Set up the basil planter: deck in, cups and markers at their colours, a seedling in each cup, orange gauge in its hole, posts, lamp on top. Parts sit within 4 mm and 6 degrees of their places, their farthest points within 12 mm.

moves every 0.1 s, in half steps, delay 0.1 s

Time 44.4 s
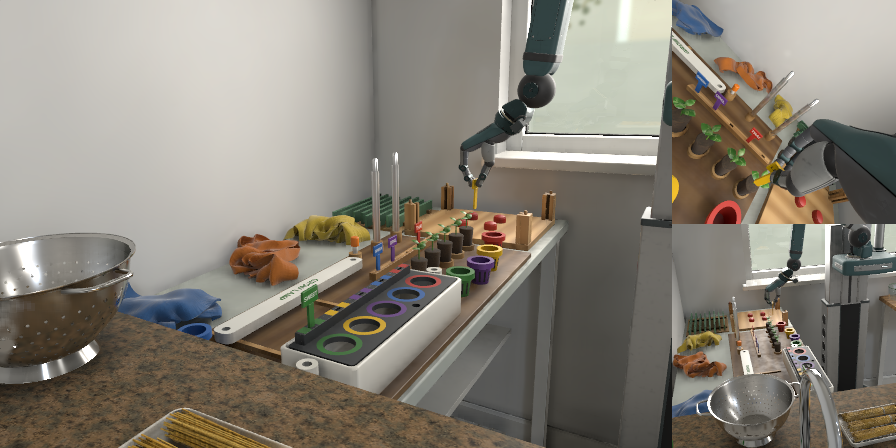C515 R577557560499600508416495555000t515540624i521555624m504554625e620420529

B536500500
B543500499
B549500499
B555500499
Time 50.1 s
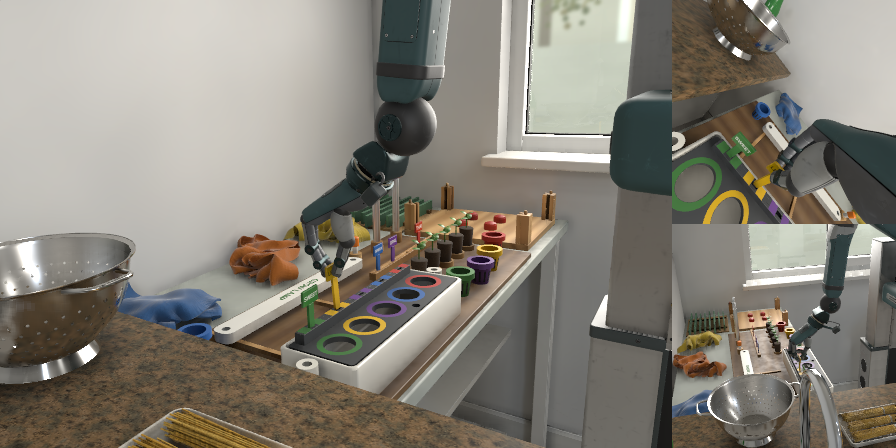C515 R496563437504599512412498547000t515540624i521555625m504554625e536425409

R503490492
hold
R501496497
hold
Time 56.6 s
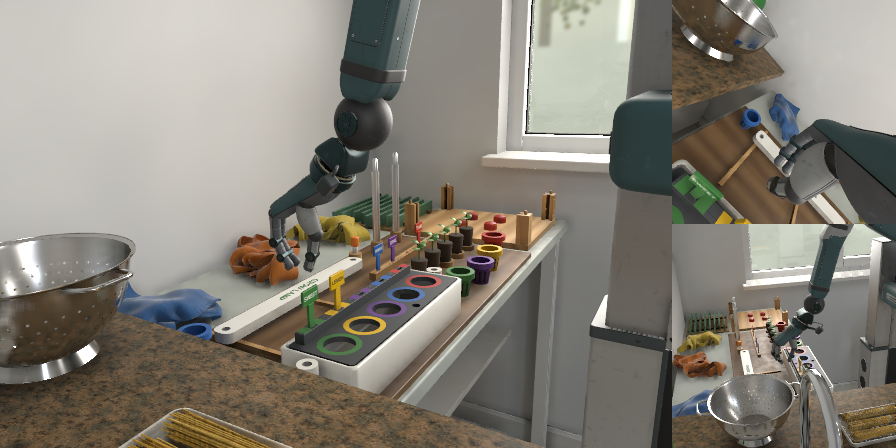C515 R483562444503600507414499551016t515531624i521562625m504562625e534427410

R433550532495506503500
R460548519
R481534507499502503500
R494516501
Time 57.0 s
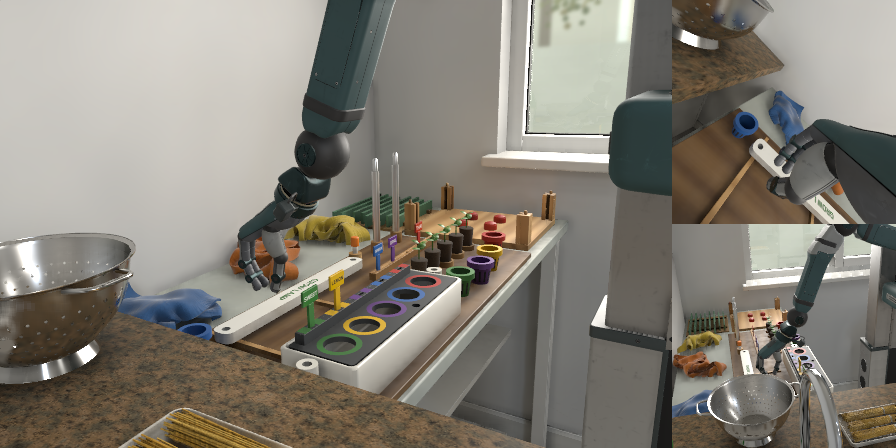C515 R469574451502600502416501555016t515531624i521562625m504563625e527441414

R500504500
hold
hold
B498500500
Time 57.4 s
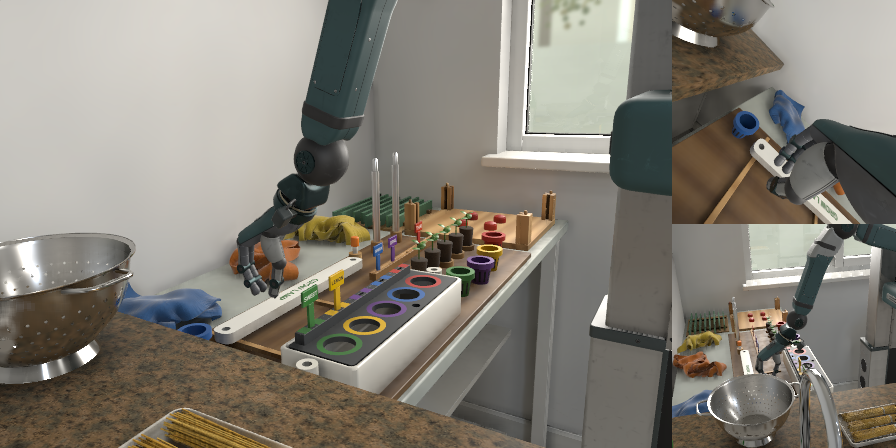C515 R469575451501600502417500555016t515531624i521562625m504563625e526443414

B491500500
B482500500
B472500499
B463500499
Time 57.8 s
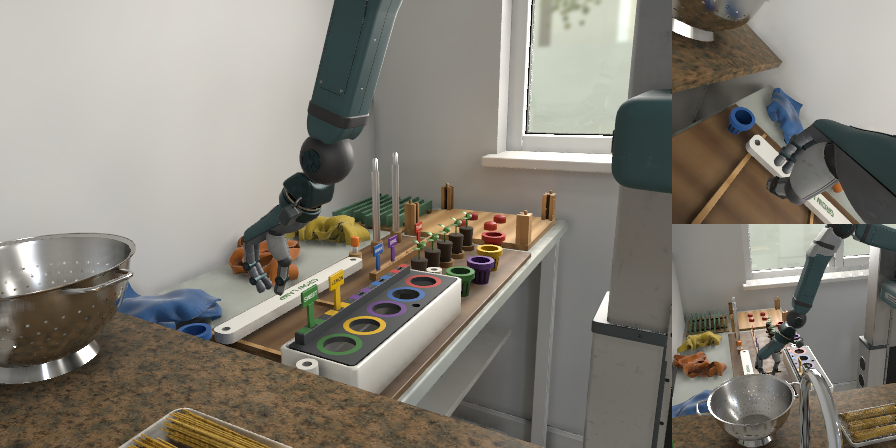C515 R471575455502600503417500555016t515531624i521562625m504563625e528443417

B454500499
B447500500
B441500500
B436500500
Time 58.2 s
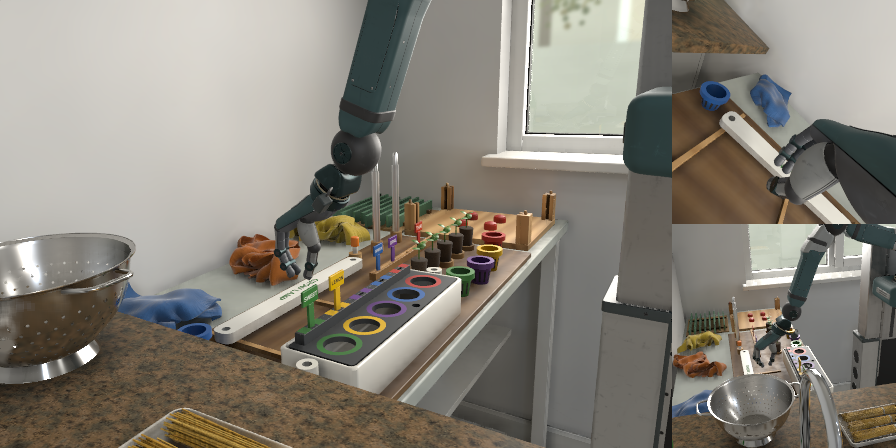C515 R481575470501600502417500555016t515531624i521562625m504563625e539443433

B433500499
B431500499
B430500499
B430500499
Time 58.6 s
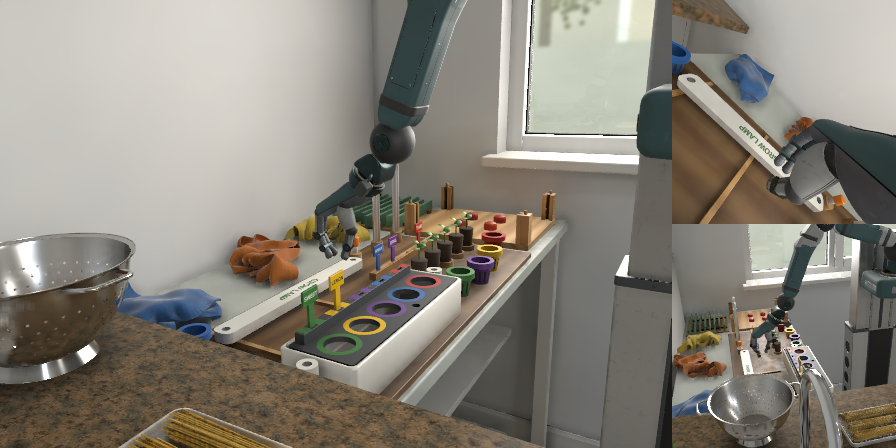C515 R499575496501600502417500556016t515531624i521562625m504563625e554443456

B431500499
B435500499
B440500500
B446500500
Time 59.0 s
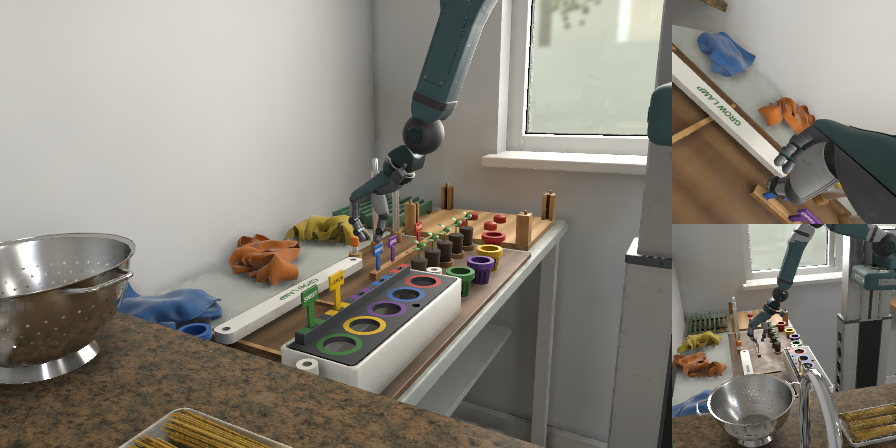C515 R516575521501600502417500556016t515531624i521562625m504563625e571443480

B453500500
B461500499
B469500499
B479500500
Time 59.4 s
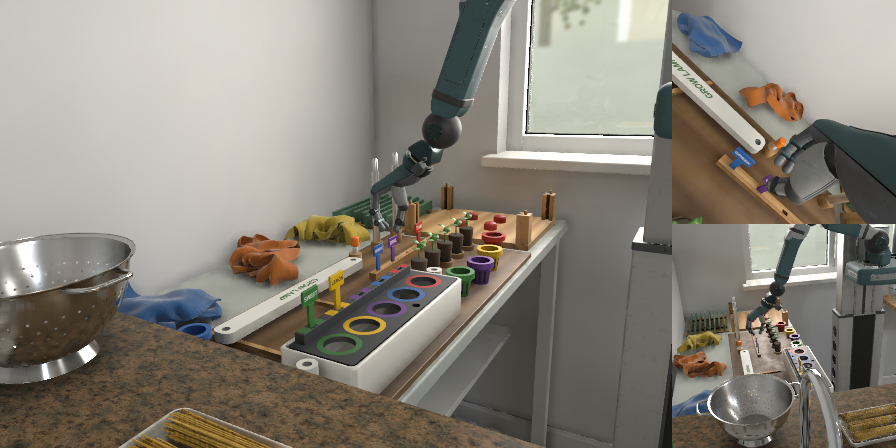C515 R526575536501600502417500556016t515531624i521562625m504563625e582443497

B489500500
hold
hold
hold
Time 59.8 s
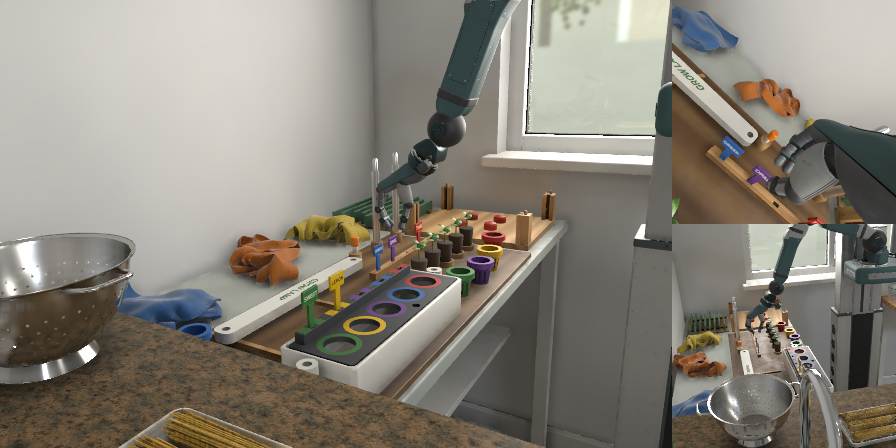C515 R528575540501600502417500556016t515531624i521562625m504563625e586443502

hold
R495510498500498500500
R488522493
R490528494500498500500
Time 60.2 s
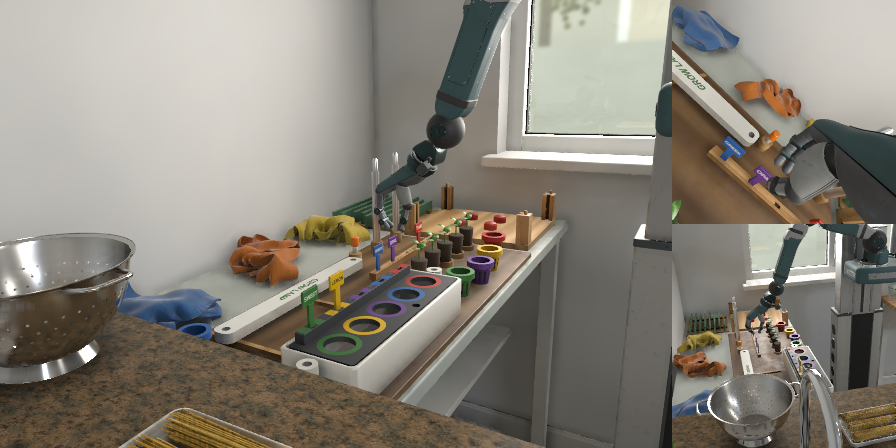C515 R528576539502600502417500555016t515531624i521562625m504563625e585444502

R496528497t500505500i500497500m500495500
R500526500
R500524500i500497500m500495500
R500514500t500504500i500497500m500495500
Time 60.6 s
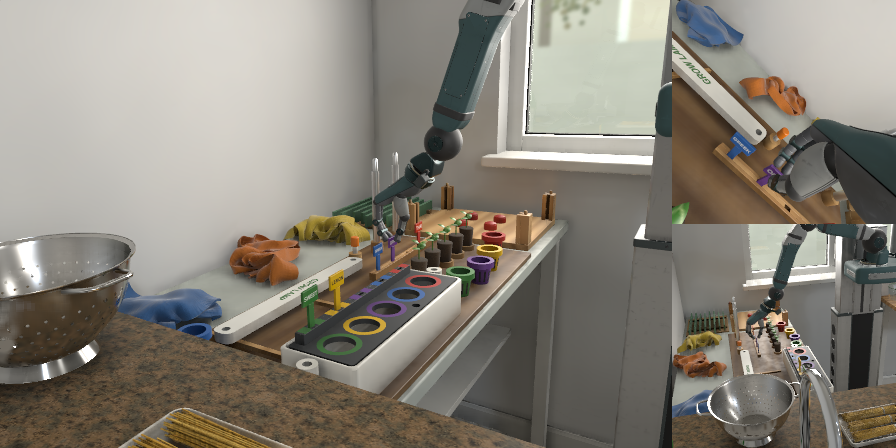C515 R527582539502600502416500555009t515535624i521560625m504558625e583449503

Rt500504500i500497500m500495500
Ri500497500m500495500
Rt500504500i500496500m500495500
R500500500t500499500m500499500
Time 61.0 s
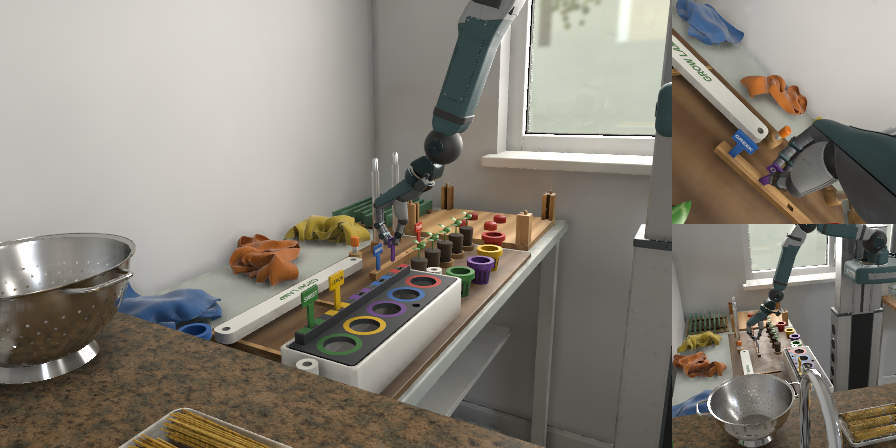C515 R527583539501600502416500555002t516538624i521556625m504554626e583451503

Ri500496500
R500498500t500505499i500499500m501497499
R500480500t500511497i499497499m501495498
R502456499t501516495i499495497m501494497
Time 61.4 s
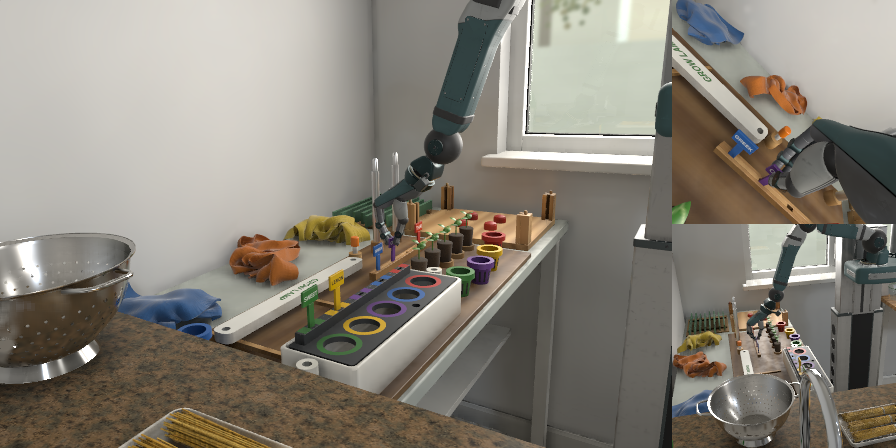C515 R527583539502600502416500555001t516537625i521554626m504553626e583451503

R509432496i499493497m500494497
R517418489t501514495i500492497m500493497
R536422473501500502500
R557436456502500504500
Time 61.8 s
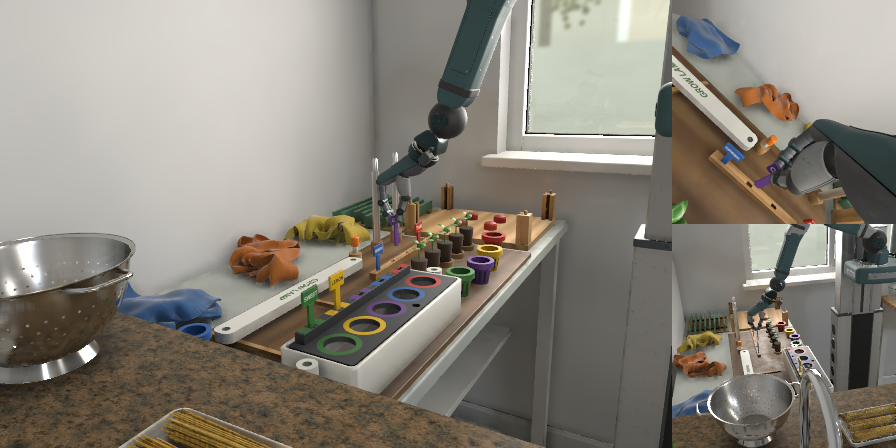C515 R529568537501600503416499555000t516540624i521555625m504552626e587439500

R570448448502500504500i499492497
R574456446502500504500
R573464448
R565474452501500502500
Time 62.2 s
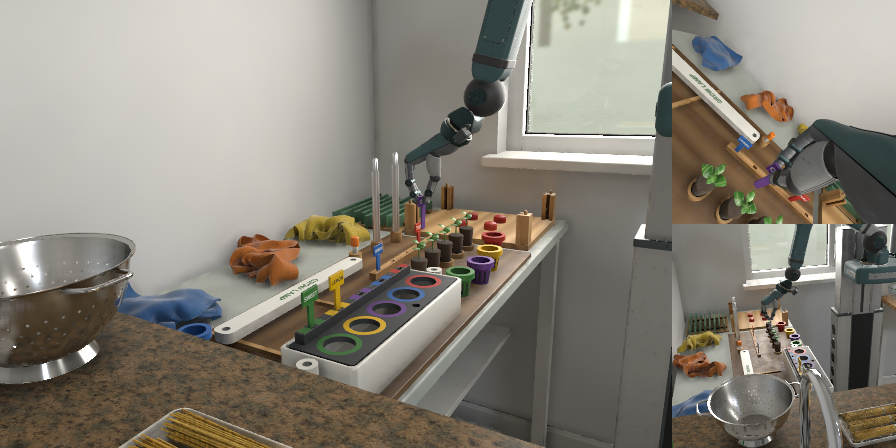C515 R544557526498600505417495555000t516539624i521555625m504552626e594424495

R546496466
R526516480
R510516493500500500500
hold
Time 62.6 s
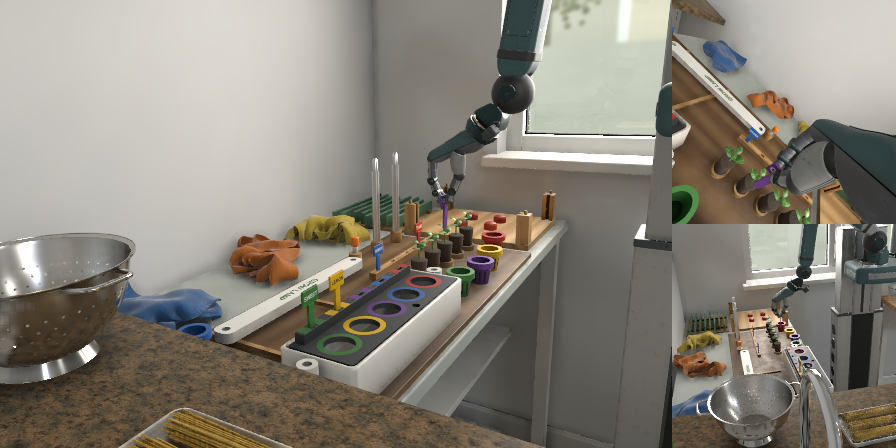C515 R552557520497600505417495555000t516539624i521555625m504552626e597420493

hold
hold
hold
B506500500
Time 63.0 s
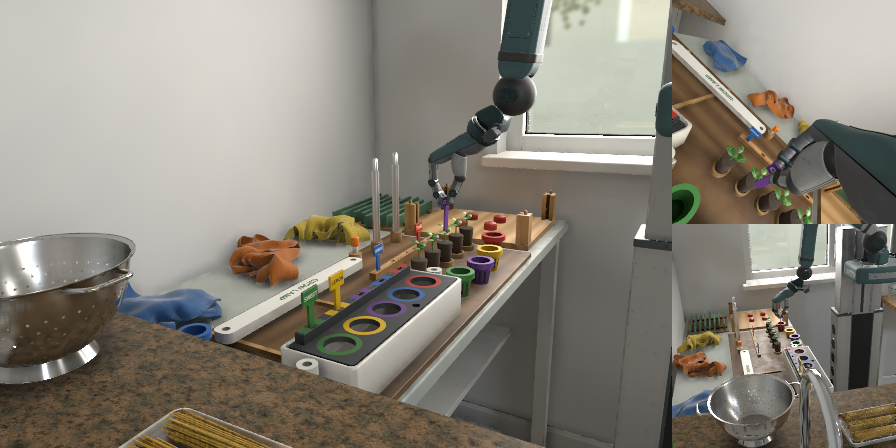C515 R552557520497600505417494555000t516539624i521555625m504552626e597421493

B516500500
B527500500
B537500500
B547500500
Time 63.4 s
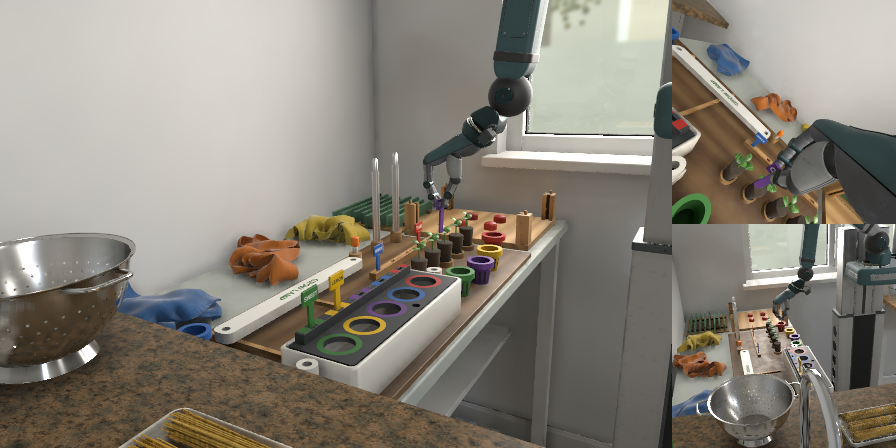C515 R548557514497600505417494555000t516539624i521555625m504552626e593421488

B555500500
B561500500
B565500501
B568500501
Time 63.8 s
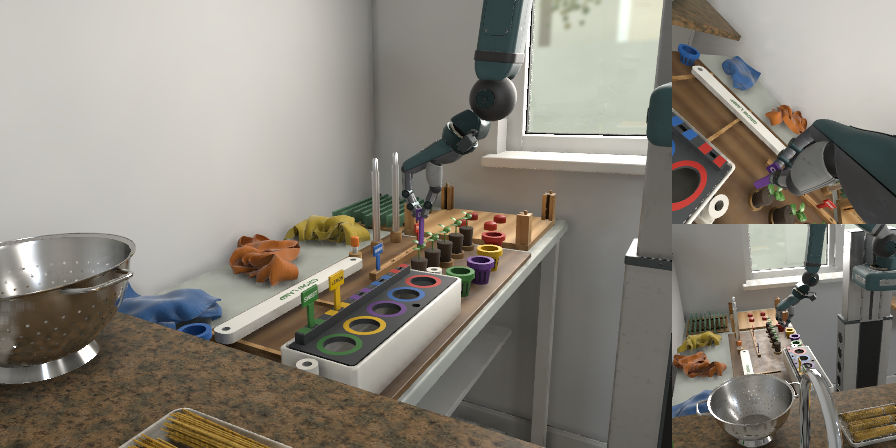C515 R534557494497600505417494555000t516539624i521555625m504552626e581421470

B568500500
B566500500
B563500500
B558500501
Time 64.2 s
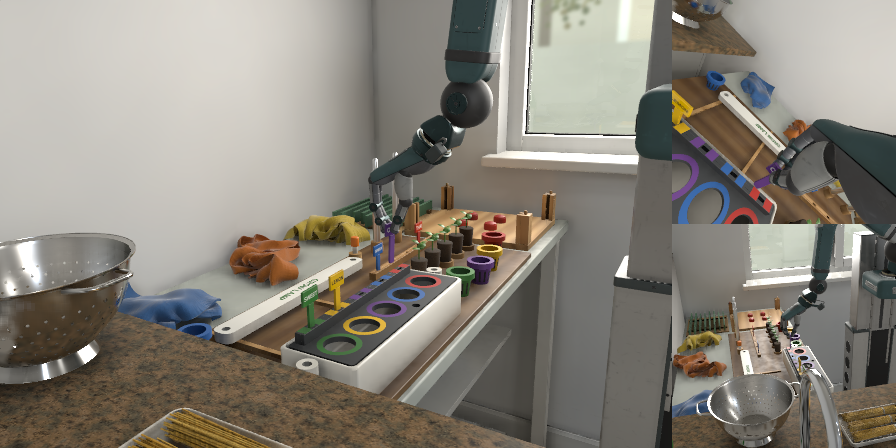C515 R518557470497600505417494555000t516539624i521555625m504552626e565421446

B550500500
B541500500
B532500500
B521500500
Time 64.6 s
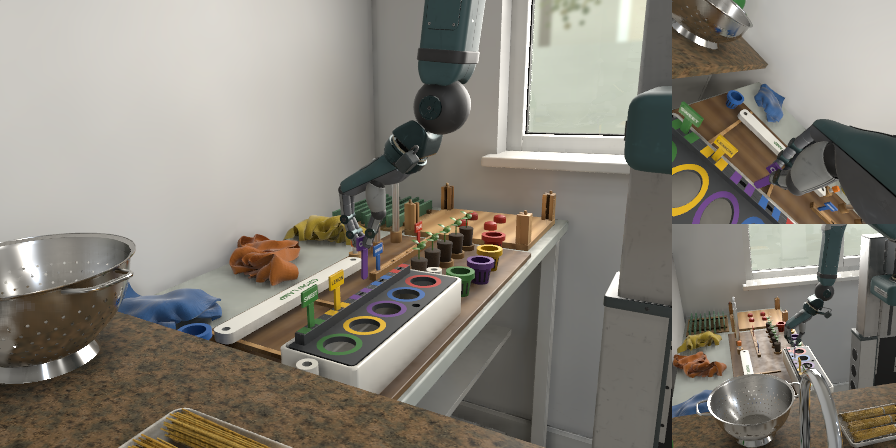C515 R508557455497600506416494555000t516539624i521555625m504552626e552421428

B510500500
hold
hold
hold
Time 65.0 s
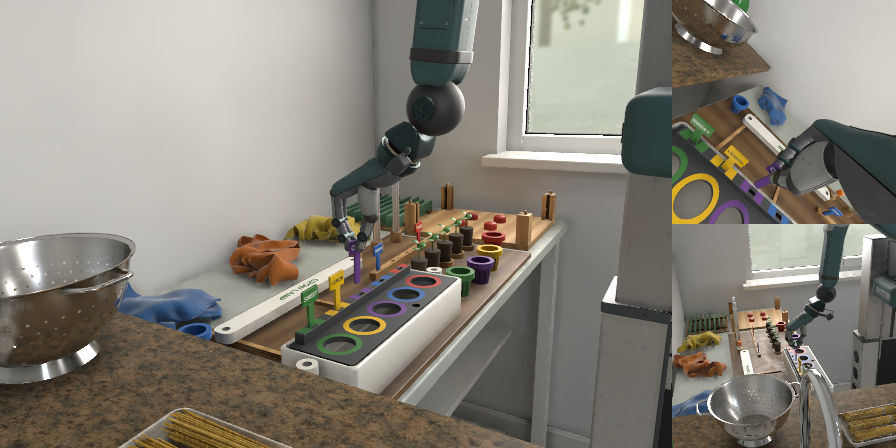C515 R505557450497600505416494555000t516539624i521555625m504552626e549421423

hold
hold
hold
R500504500503496496500
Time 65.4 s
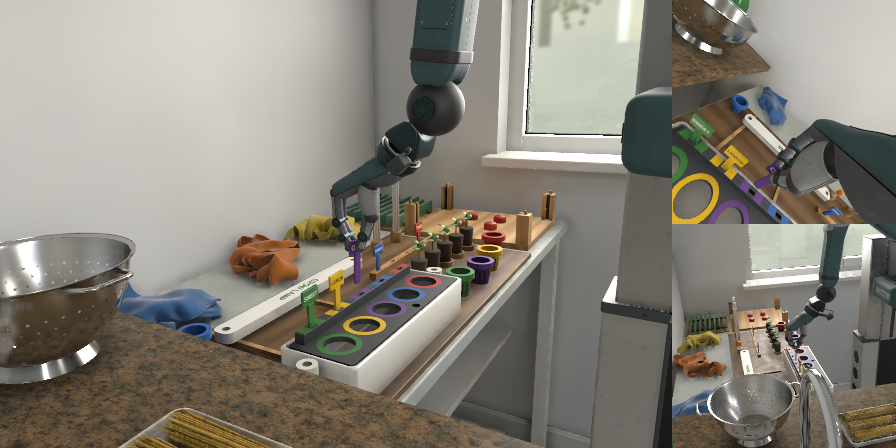C515 R505557450497600505416494555000t516539624i521555625m504552626e549421423

R500508496505490493500
R499512494507484492500
R499512494509482491500
R500510496507484492500
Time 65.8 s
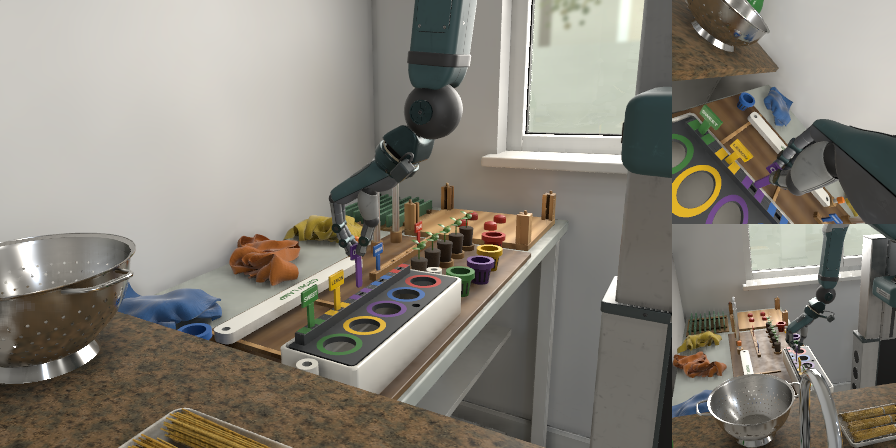C515 R505559449501600509412496547000t516539624i521555625m504552626e548421423

R500508496504490494500
R499508498503494496500
R497508504
R497506504500500500500
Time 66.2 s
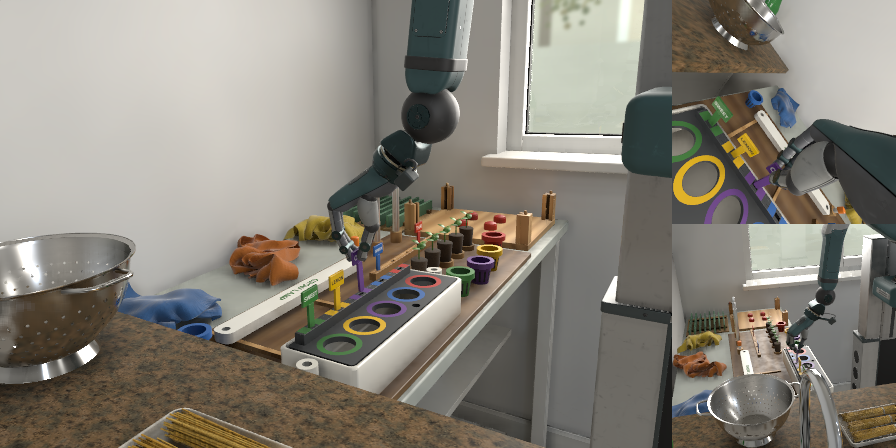C515 R505561449504599513409499541000t516539624i521555625m504552626e547423423

hold
hold
hold
R500502500
R501504502
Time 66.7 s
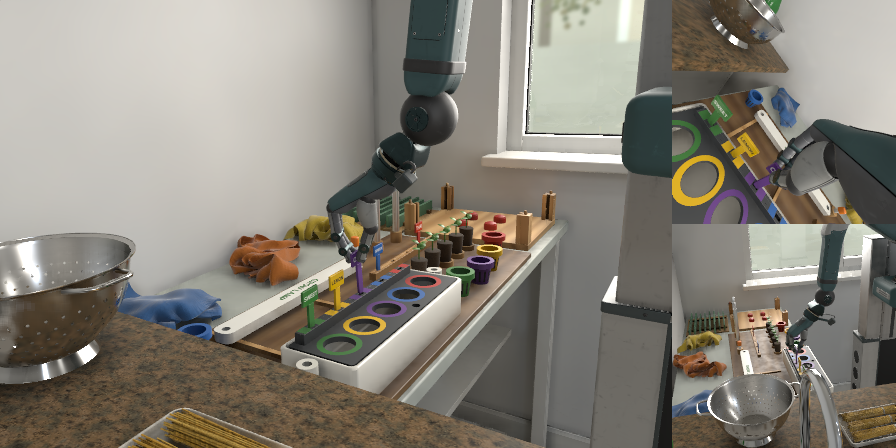C515 R505562449504599513409499541000t516539624i521555625m504552626e546423423

R499504503
R499504503
hold
R500502500
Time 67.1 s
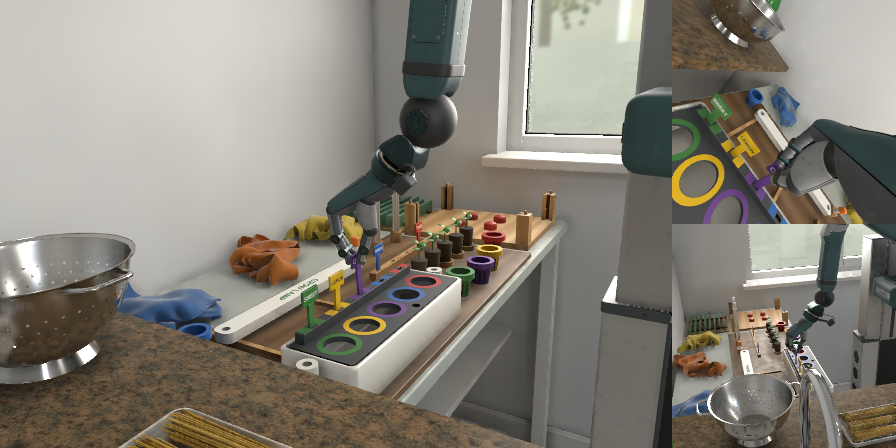C515 R505563450504599513409499541000t516539624i521555625m504552626e546424424

Rt500513495m500495497
hold
R501500502
R504504504500502500500
R507510505
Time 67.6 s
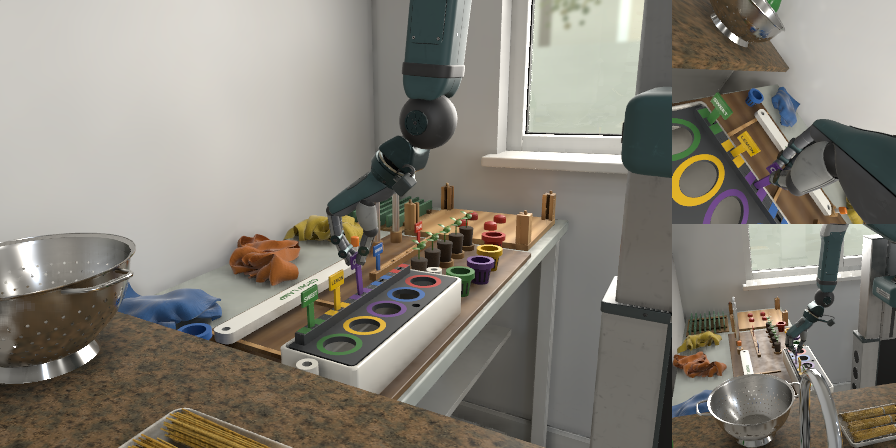C515 R505563450504599513409499541000t516540624i521555625m503552626e546425424

R504516504500502500500
R501518502
R501512502
hold
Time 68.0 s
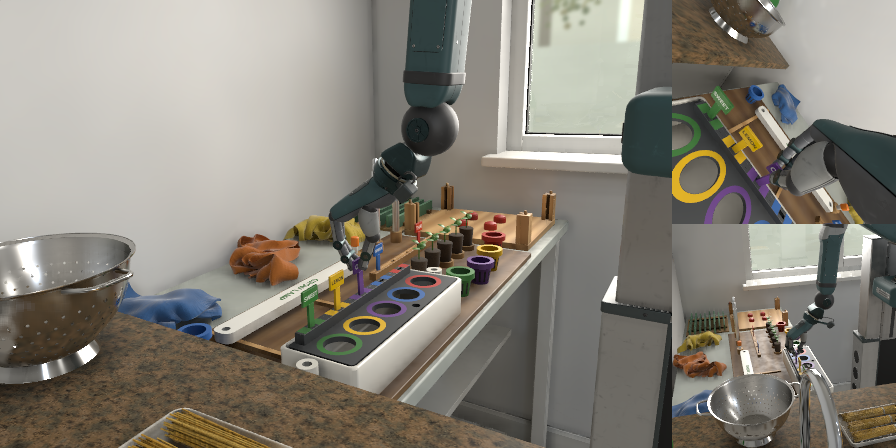C515 R505565451504599512410499543000t516540624i521555625m503552626e545427426

hold
hold
Rt500506498i500496498m500497499
Rt499500500i500499500m500499500
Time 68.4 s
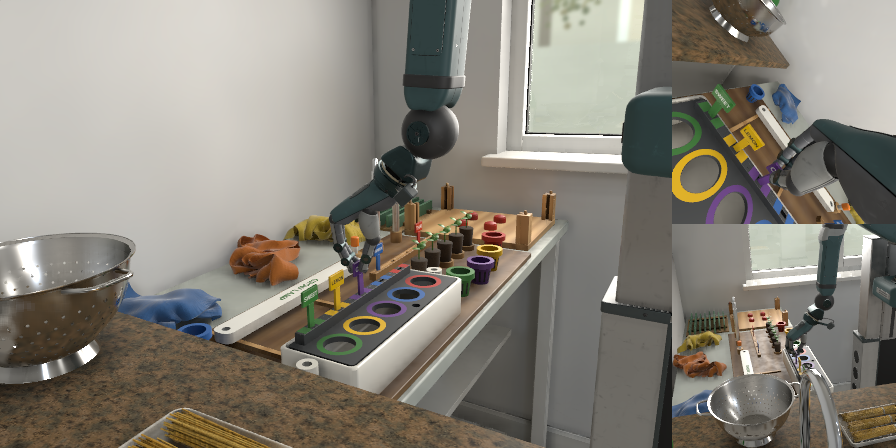C515 R505566451504599512410499543000t516540624i521555625m503552626e544427426

Rt500498500i500502500m500502500
Rt500496500i500505500m500504500
Rt500493500i500508500m500510499
hold
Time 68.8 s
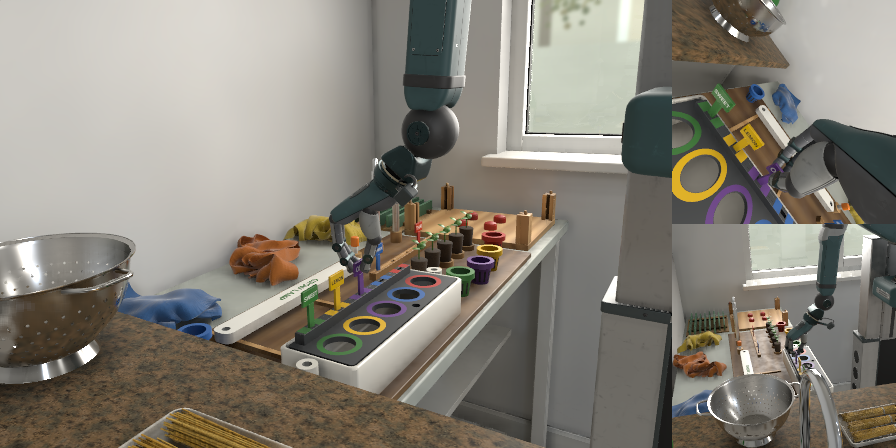C515 R506566451504599512410499543005t515536624i521558625m503555626e545427426

Rt500497500i500503501m501505500
Rm501501500
Ri500499500
hold
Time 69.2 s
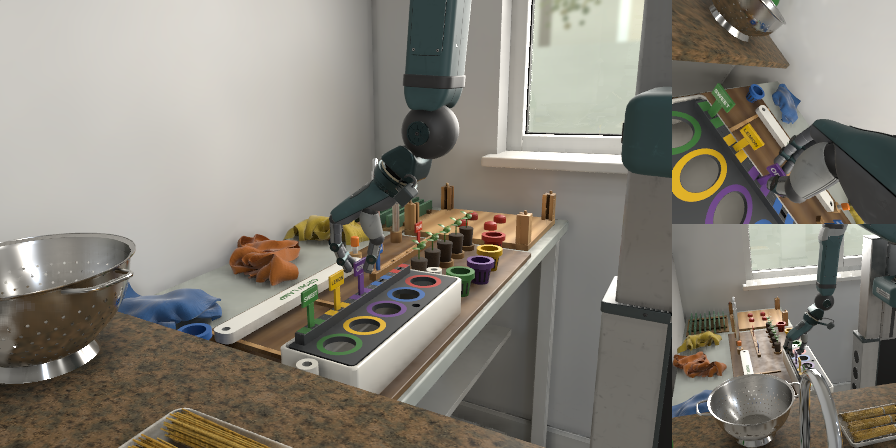C515 R506566451504599512410499543016t515532625i521562626m504562626e545427426

R500486500
R500462500
R485458510498502501500t500499500i500501500m500501500
R459474529495506503500
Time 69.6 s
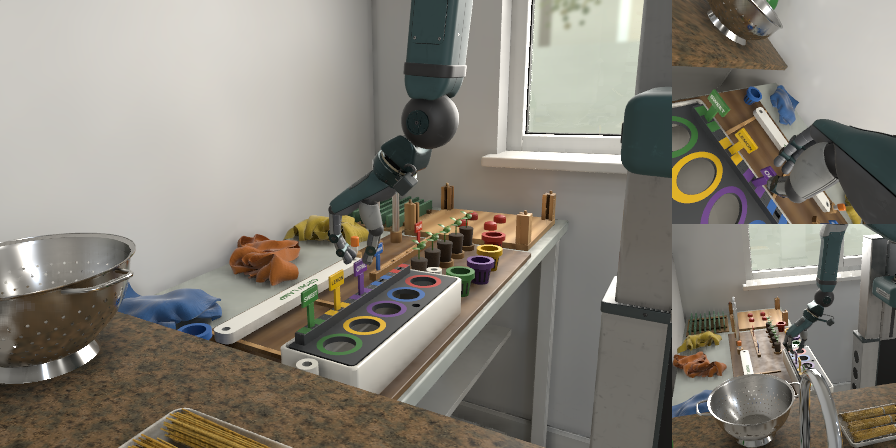C515 R505561451504599512410498543015t515532625i521562626m504562625e546424425

R434502546493510504500
R421528557490512503500
R419544558490512503500
R424550553493512504500
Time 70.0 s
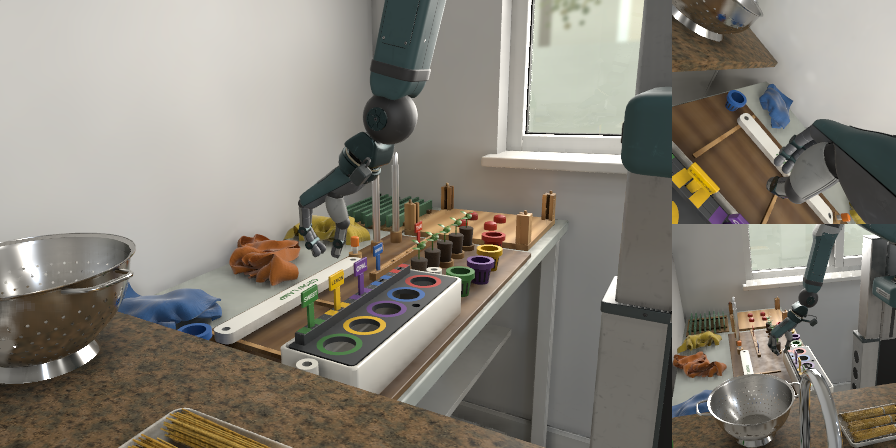C515 R491564461504600506413500550017t515531625i521563626m504563625e545428426

R441550543496510504500
R464548527497506504500
R484534512
R496516502
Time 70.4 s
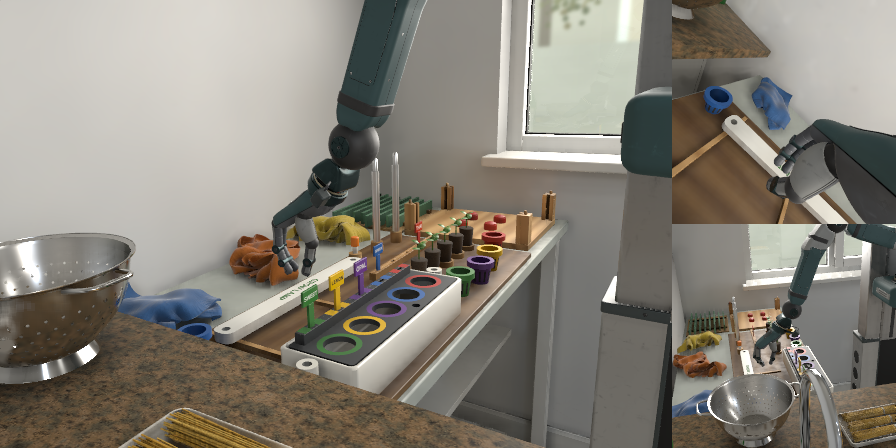C515 R480574468502600502416500555017t515531625i521563626m504563625e538441431

hold
hold
R500500500
B497500500
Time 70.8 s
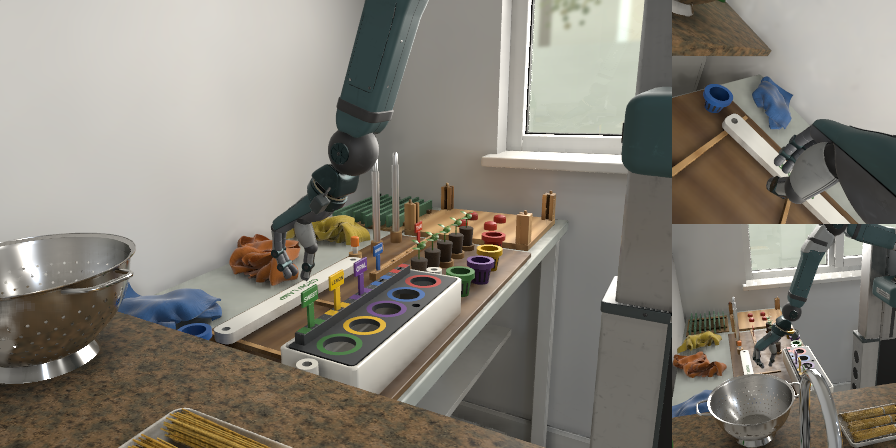C515 R480575468502600503416500555017t515531625i521563626m504563625e538443432

B488500500
B476500500
B463500500
B453500500
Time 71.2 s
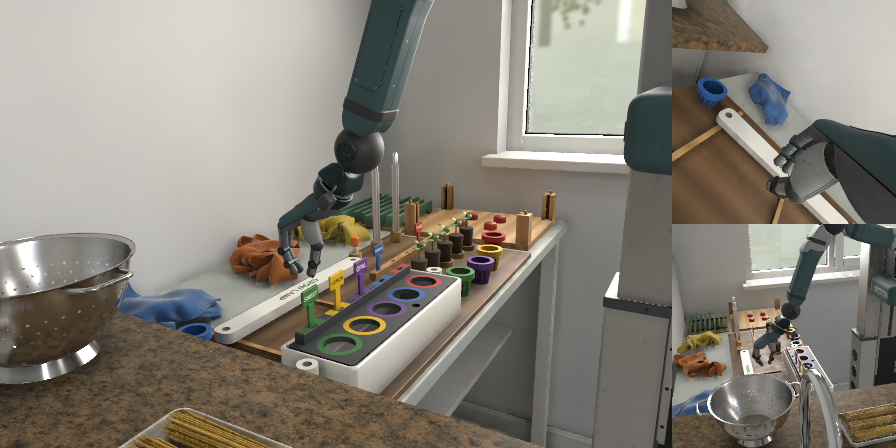C515 R484575474502600503416500554017t515531625i521563626m504563625e540443436

B444500500
B438500500
B435500500
B435500500
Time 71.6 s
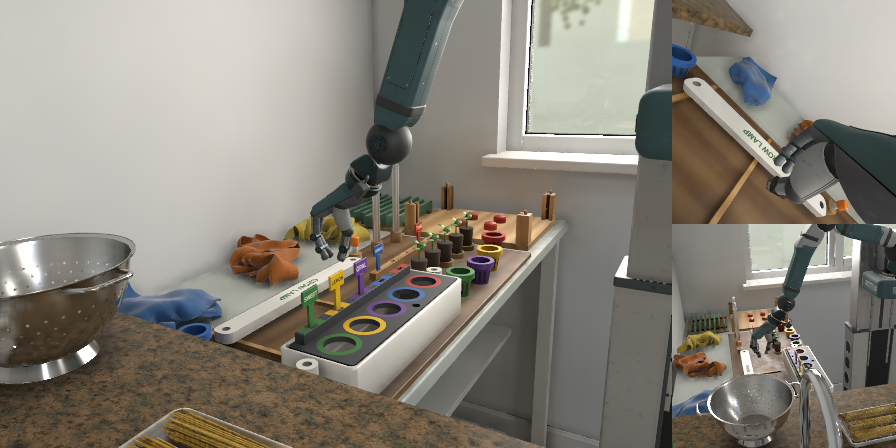C515 R497575494502600503416500554017t515531625i521563626m504563625e553443454

B437500500
B441500501
B448500501
B458500500
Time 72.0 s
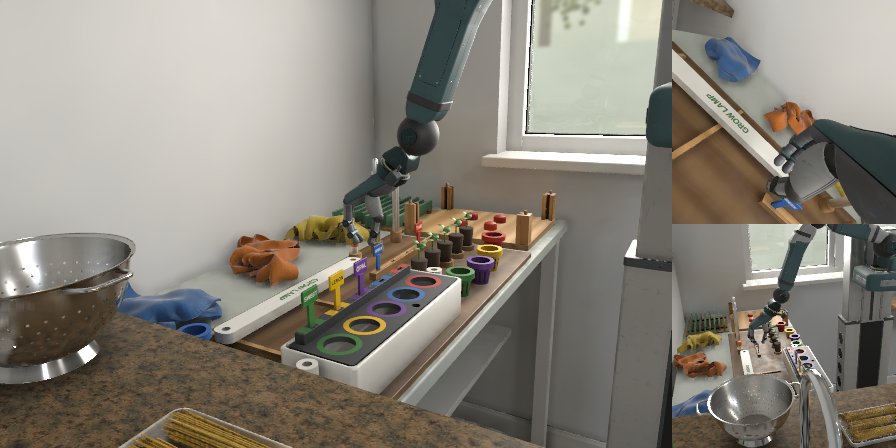C515 R512575516501600503416500554017t515531625i521563626m504563625e568443476

B470500500
B483500500
hold
hold
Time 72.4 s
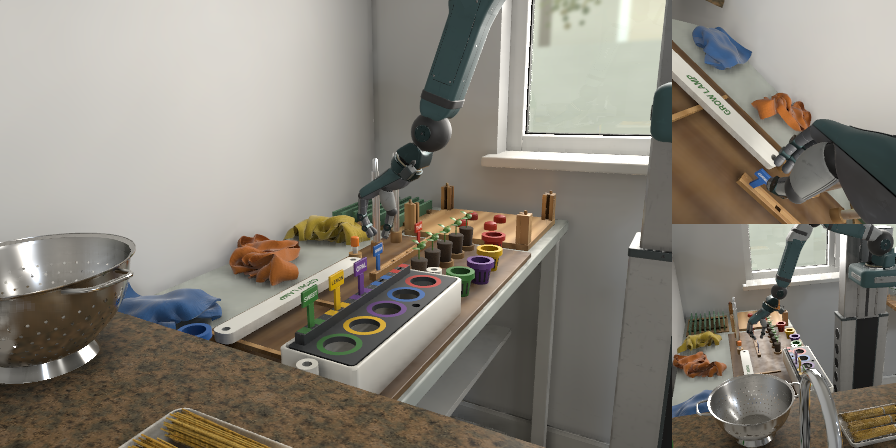C515 R518575525501600503416500554017t515531625i521563626m504563625e576443488

hold
hold
hold
hold
